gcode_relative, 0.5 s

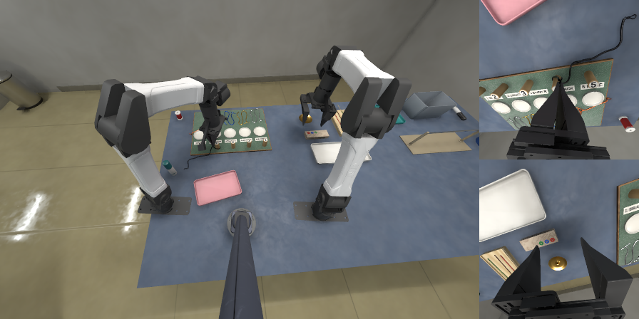R 401 -292 110, -5 4 -100, 0 100 4, 75. L 309 132 65, 6 -5 -100, 28 96 -3, 2. Camera -93 3 620, 51 2 -86, 4 -100 0

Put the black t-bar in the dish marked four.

T1 G91 G1 X0.0 Y0.1 Z0.0
T2 G91 G1 X53.3 Y20.3 Z-7.6 A2.0 B3.3 C7.7 S0.0
